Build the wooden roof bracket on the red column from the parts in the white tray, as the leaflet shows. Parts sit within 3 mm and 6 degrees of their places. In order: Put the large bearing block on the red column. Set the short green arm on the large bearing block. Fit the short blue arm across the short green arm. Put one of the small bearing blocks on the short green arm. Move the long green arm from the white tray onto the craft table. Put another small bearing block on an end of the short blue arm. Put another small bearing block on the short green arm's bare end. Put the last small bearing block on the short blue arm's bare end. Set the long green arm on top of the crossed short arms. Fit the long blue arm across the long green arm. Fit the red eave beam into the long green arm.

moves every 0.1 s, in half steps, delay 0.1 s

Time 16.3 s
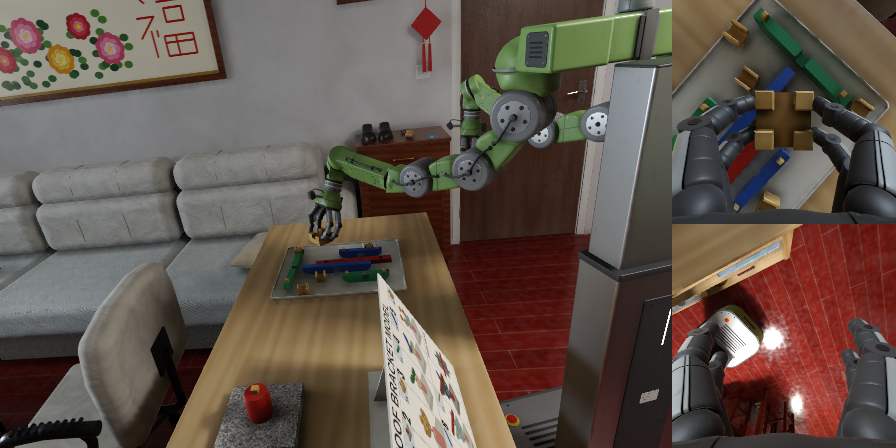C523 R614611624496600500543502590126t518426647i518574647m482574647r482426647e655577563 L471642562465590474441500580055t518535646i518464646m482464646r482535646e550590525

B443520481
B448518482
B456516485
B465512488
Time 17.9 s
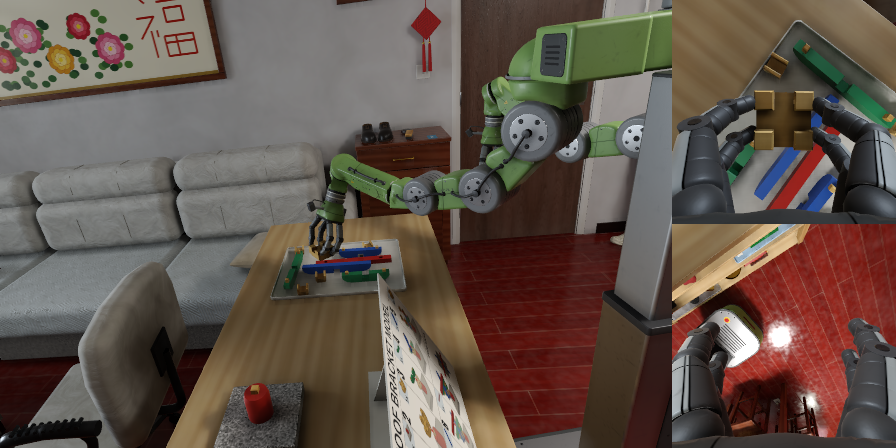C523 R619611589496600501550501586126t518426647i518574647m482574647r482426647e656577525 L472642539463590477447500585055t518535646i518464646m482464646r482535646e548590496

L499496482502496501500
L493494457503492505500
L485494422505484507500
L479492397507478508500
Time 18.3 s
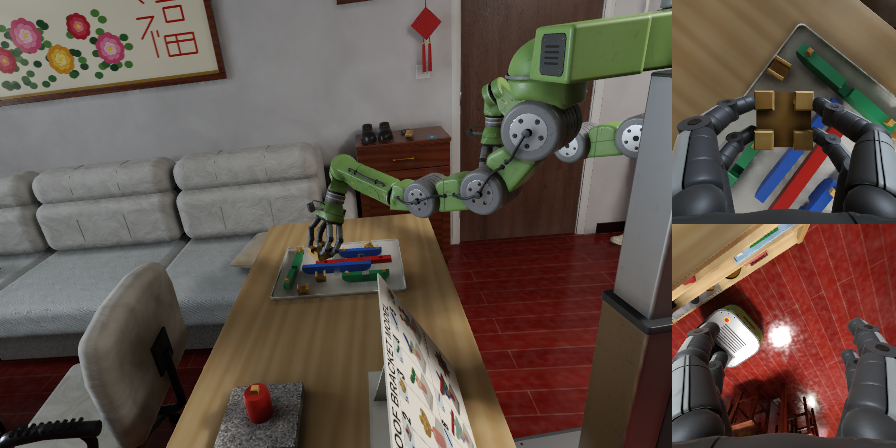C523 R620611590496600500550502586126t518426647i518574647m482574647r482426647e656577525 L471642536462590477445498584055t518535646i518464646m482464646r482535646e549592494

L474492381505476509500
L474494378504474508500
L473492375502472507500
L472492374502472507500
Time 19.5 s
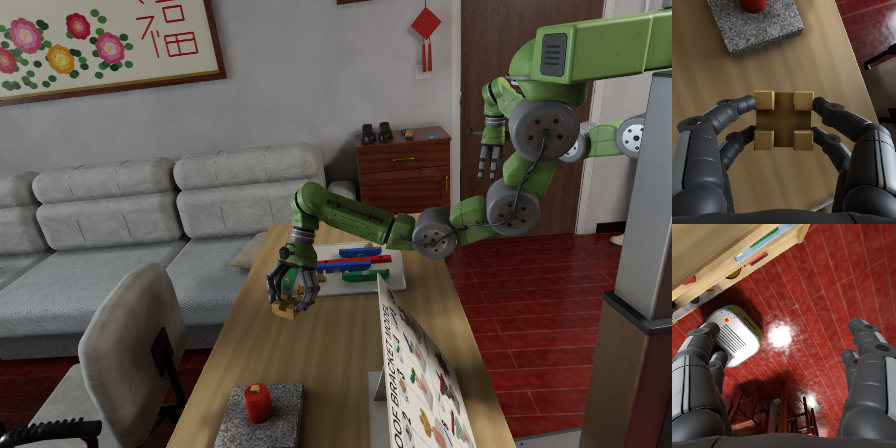C523 R620611589496600501550502586126t518426647i518574647m482574647r482426647e656577525 L454638460470587461410487541055t518535646i518464646m482464646r482535646e544602462

L471492375499474494500
L471492375501472493500
L471492375501472493500
L473496379501474493500
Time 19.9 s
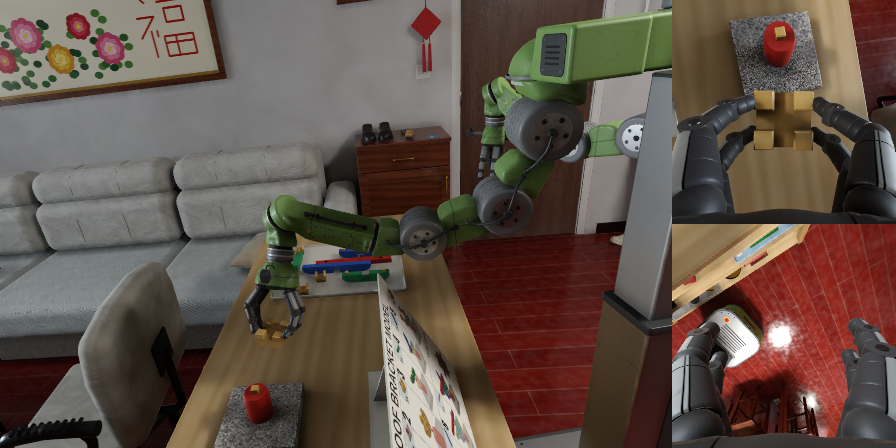C523 R620611589496600501550502586126t518426647i518574647m482574647r482426647e656577525 L447637434482588457403491523055t518535646i518464646m482464646r482535646e535596453

L475500392502478491500
L479504413502482491500
L487506442499488494500
L495508468500494497500
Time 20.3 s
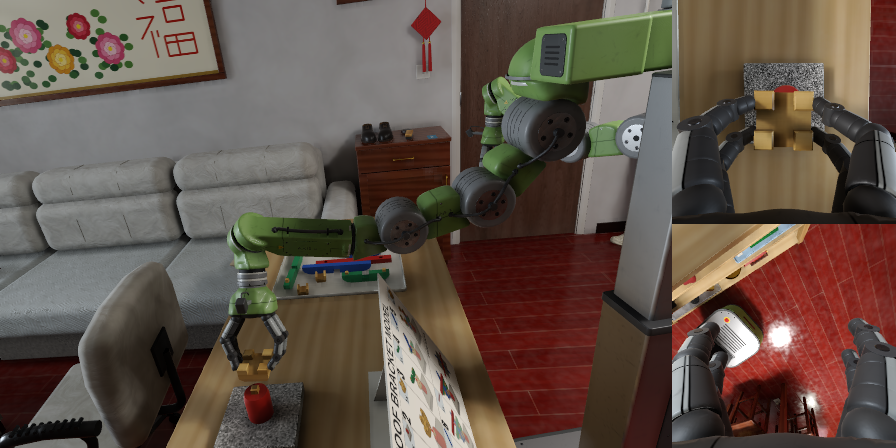C523 R619611589496600501550502586126t518426647i518574647m482574647r482426647e656577525 L442638411496590456400498506055t518535646i518464646m482464646r482535646e522584443

L500506487
hold
hold
hold
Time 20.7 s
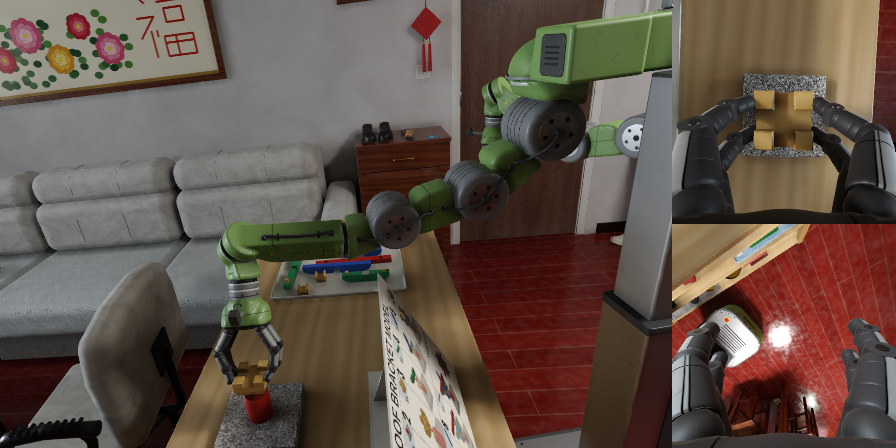C523 R620611589496600501550502586126t518426647i518574647m482574647r482426647e656577525 L441640407499590456400500503055t518535646i518464646m482464646r482535646e519581441

hold
hold
L504498501
hold
L504498501
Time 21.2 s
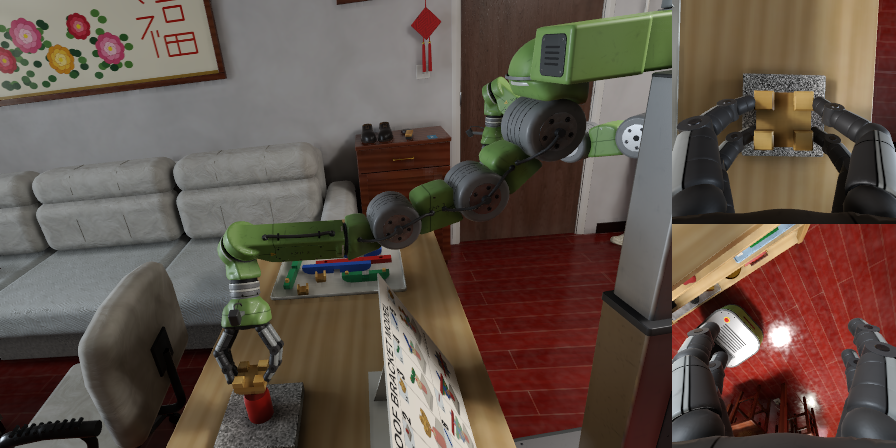C523 R620611589496600501550502586126t518426647i518574647m482574647r482426647e656577525 L441640407498590456400500503055t518535646i518464646m482464646r482535646e520581441

hold
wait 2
L502500497
L502502497501502498500
L502504497
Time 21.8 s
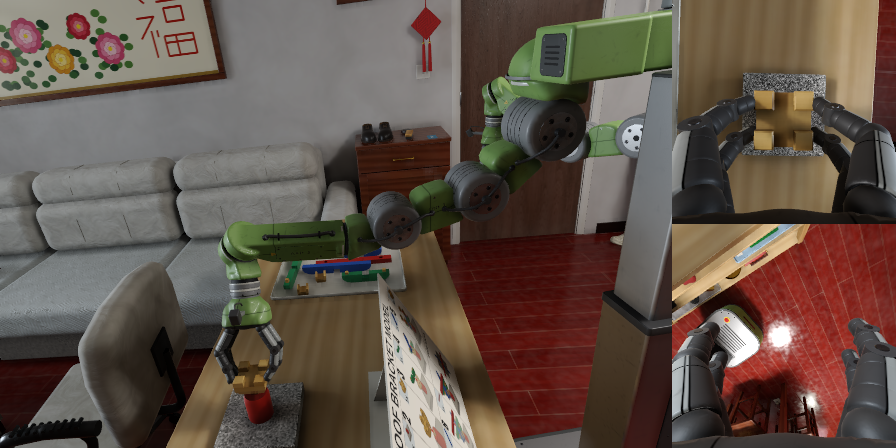C523 R620611589496600501550502586126t518426647i518574647m482574647r482426647e656577525 L441640407498590456400500503055t518535646i518464646m482464646r482535646e520581441

L502504497
L502506497
L504508498
L503508500
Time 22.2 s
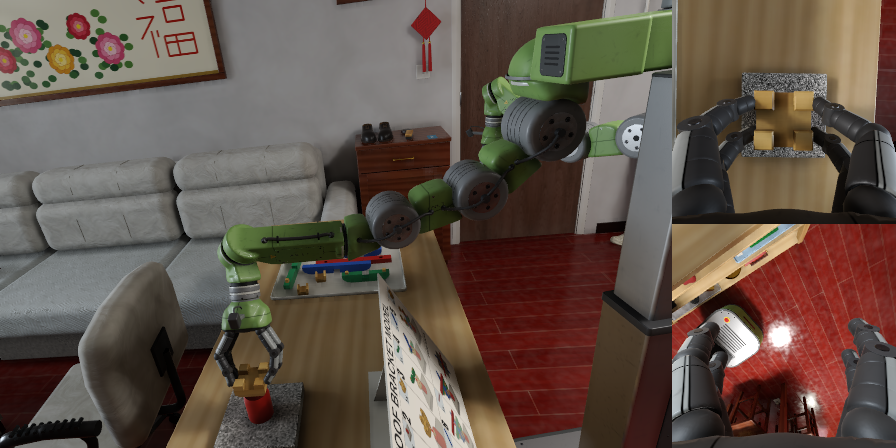C523 R620611589496600501550502586126t518426647i518574647m482574647r482426647e656577525 L441642407499590456400501504055t518535646i518464646m482464646r482535646e519581441

L503508500
L504508498
L504506498
L504504498
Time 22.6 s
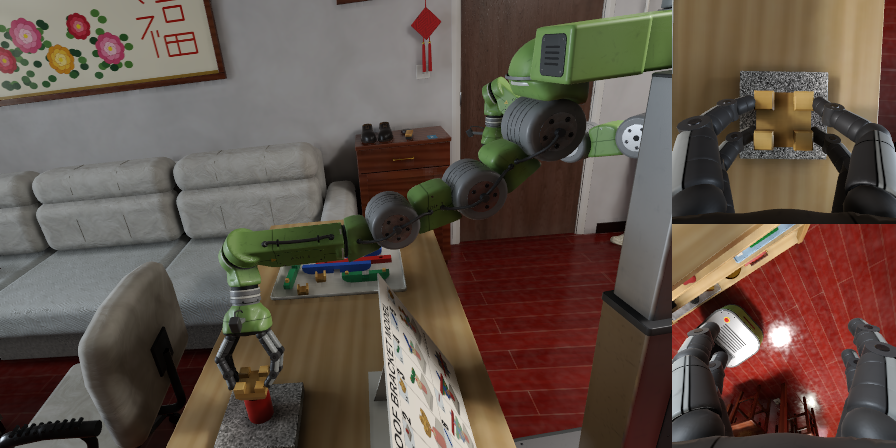C523 R620611589496600501550502586126t518426647i518574647m482574647r482426647e656577525 L441644407499590456400500504055t518535646i518464646m482465646r482535646e519581441

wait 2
Lt500494499i500509499m500509499r500491499
Lt500499500i500500501m500500501r500499500
Lt500501500i500499500m500499500r500501500
Lt500502500i500499500m500499500r500501500
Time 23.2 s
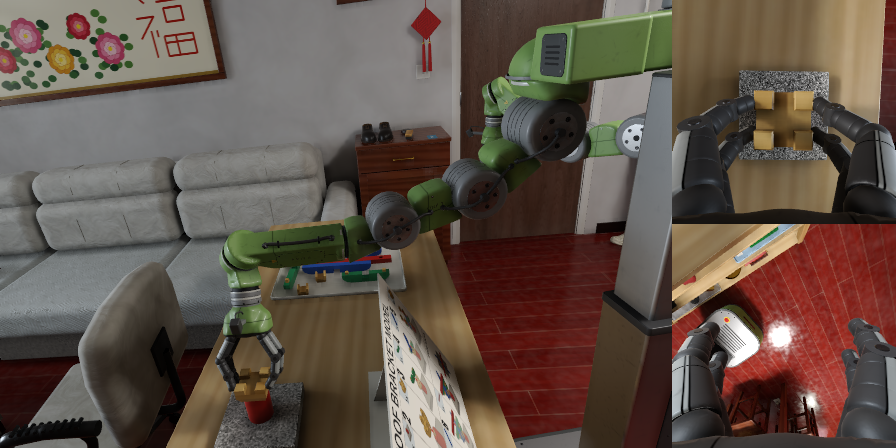C523 R620611589496600501550502586126t518426647i518574647m482574647r482426647e656577525 L441644407498590456400500504057t518536646i518463647m482463647r482536646e519581441

Lt500502500i500498500m500498500r500502500
Lt500502500i500498500m500498500r500503500
Lt500506500i500494500m500494500r500506500
Li500495500
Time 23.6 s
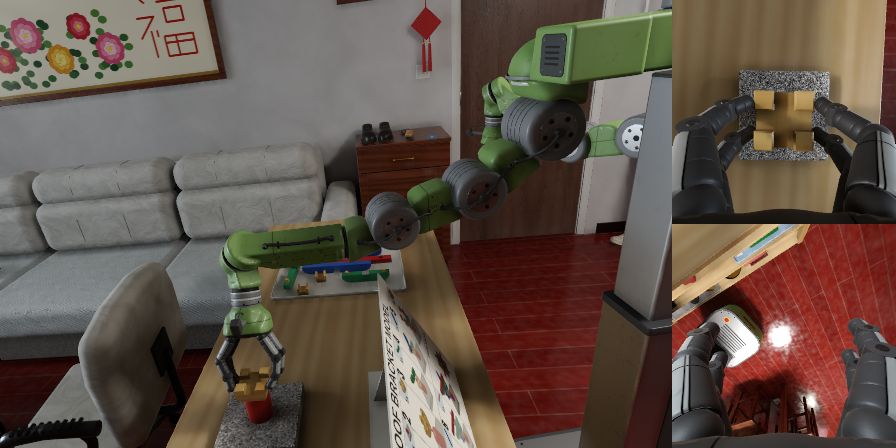C523 R620611589496600501550502586126t518426647i518574647m482574647r482426647e656577525 L441645407499590456400501504062t518539646i518461647m482461647r482539646e519581441

hold
hold
L503492500
L504480498
L504468498
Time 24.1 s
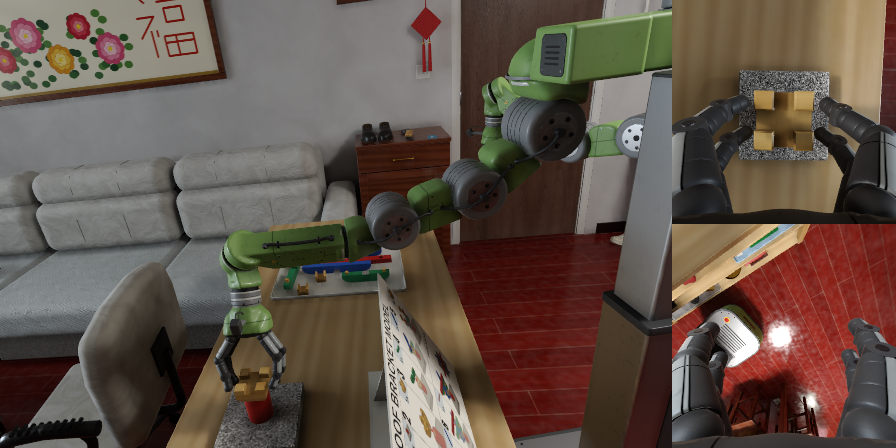C523 R620611589496600501550502586126t518426647i518574647m482574647r482426647e656577525 L441644407499590456400500504071t518543646i518457647m482457647r482543646e519581441

L504460498
L504466498
L504480498
hold
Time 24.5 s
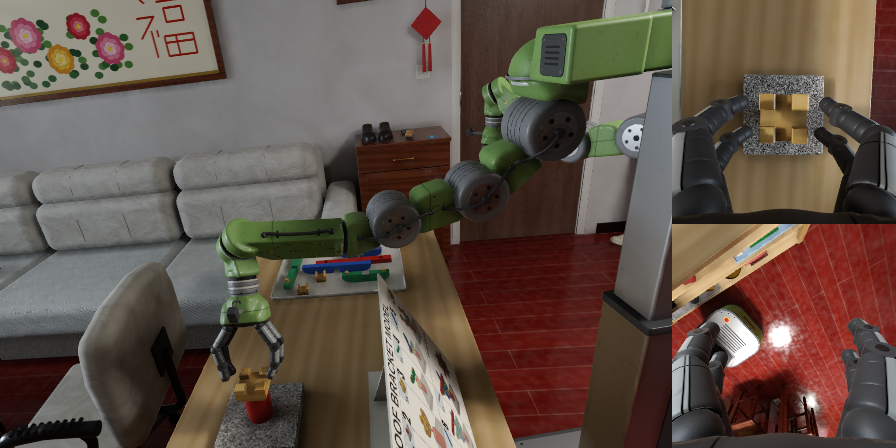C523 R620611589496600501550502586126t518426647i518574647m482574647r482426647e656577525 L441638407498590456400500504071t518543646i518457647m482457647r482543646e519580441

hold
hold
L504488508500502503500t500494500i500505500m500506500r500494500
L507480523499508507500t500489500i500511500m500511500r500489500
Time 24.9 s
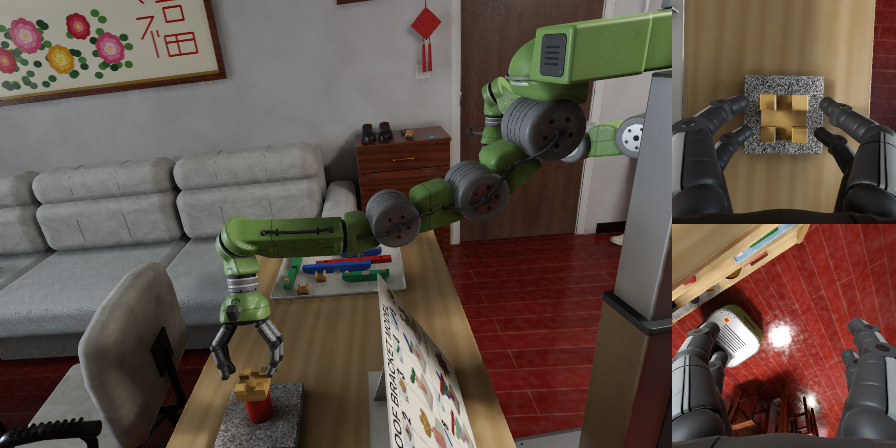C523 R619611589496600501550502586126t518426647i518574647m482574647r482426647e656577525 L441637407498590456400500504071t518543646i518457647m482457647r482543646e519580441

L512484555497520513500t500488500i500512500m500512500r500488500
L521494587495530516500t500488500i500512500m500512500r500488500
L527504608494536518500t500499500i500502500m500502500r500499500
L532510614495538516500t500495499i500508498m500508498r500493499
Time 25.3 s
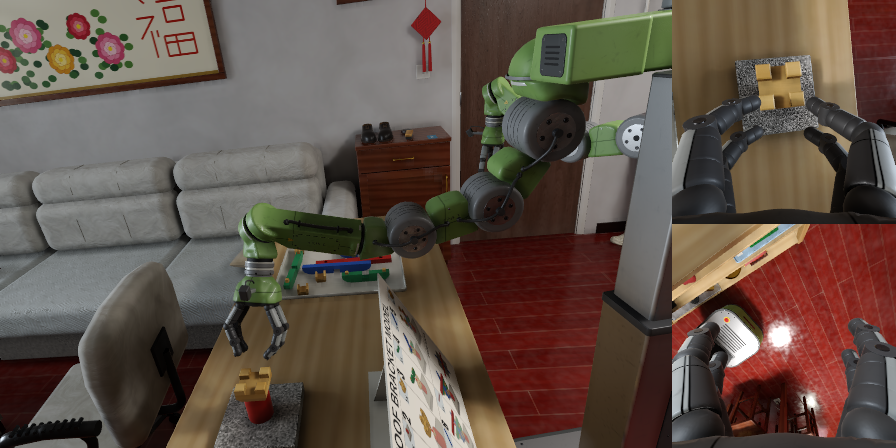C523 R620611589496600501550502586126t518426647i518574647m482574647r482426647e656577525 L443634421482588456403491520043t518528646i518470647m482470647r482530646e528590446

L535516614496538512500t500498500i500503500m500503500r500498500
L538518611495538509500t500496500i500505500m500505500r500495500
L542518609497538508500t500499500i500501500m500501500r500498500
L546516607499538504500t500494499i500509498m500509498r500491498
